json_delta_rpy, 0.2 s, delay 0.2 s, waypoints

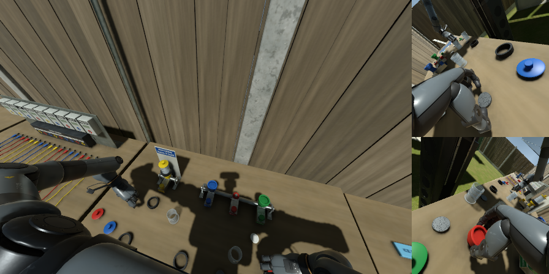R 231 -220 39, 1 0 -100, -19 98 0, 45, tips 16 15 124, 26 77 125, 6 77 125, -15 71 121. L 302 492 20, -1 -2 -100, 18 98 -2, 30, tips 18 -14 108, 27 -78 109, 6 -44 75, -13 -40 67. Base. Camera 130 24 774, 70 21 -68, 29 -96 0

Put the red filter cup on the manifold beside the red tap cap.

{"right": {"position": {"x": 9.6, "y": 2.9, "z": 20.0}, "rotation": {"roll": 0.1, "pitch": -0.5, "yaw": -0.1}, "grip": 0.32, "thumb": {"thumb_x": 1.1, "thumb_y": 15.7, "thumb_z": -3.0}, "index": {"index_x": -1.0, "index_y": -10.1, "index_z": -2.1}, "middle": {"middle_x": 0.0, "middle_y": -8.1, "middle_z": -2.0}, "ring": {"ring_x": 0.0, "ring_y": -2.0, "ring_z": 0.0}}, "left": {"position": {"x": 0.3, "y": 0.8, "z": 0.3}, "thumb": {"thumb_x": 0.1, "thumb_y": 0.3, "thumb_z": 0.0}, "index": {"index_x": -0.4, "index_y": 0.5, "index_z": 0.2}, "middle": {"middle_x": 0.0, "middle_y": 0.0, "middle_z": 0.1}, "ring": {"ring_x": 0.0, "ring_y": 0.0, "ring_z": 0.1}}}
